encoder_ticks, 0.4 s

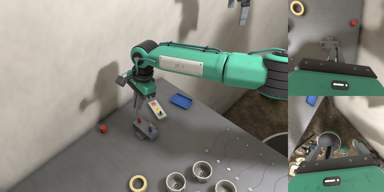R joints -27 133 44 124 -54 77 -125, 435 -249 299, 0 0 -100, 0 -100 0, 110. L joints 95 -13 -118 25 103 -75 68, 823 -31 123, 26 14 -96, 49 -87 1, 5. Torso joints 640. Camera 765 568 818, 3 -68 -73, -99 7 -11
1744,3557,2543,3458,1433,2919,627,110,3129,1898,708,2336,3216,1192,2824,5,640

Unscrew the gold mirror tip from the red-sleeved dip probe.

1744,3557,2543,3458,1433,2919,627,110,3127,1894,709,2326,3216,1190,2813,20,640
